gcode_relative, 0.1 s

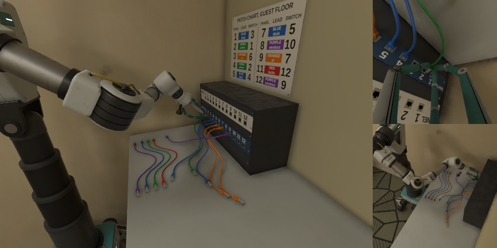R 689 155 917, 62 28 -74, -37 93 4, 7, tips 0 -20 198, 4 2 200, -4 1 200. Base. Camera 395 -685 1262, 22 89 -40, 96 -27 -6

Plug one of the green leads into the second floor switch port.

G91 G1 X1.9 Y-0.7 Z-0.3 A0.2 B0.3 C0.0 S11.9
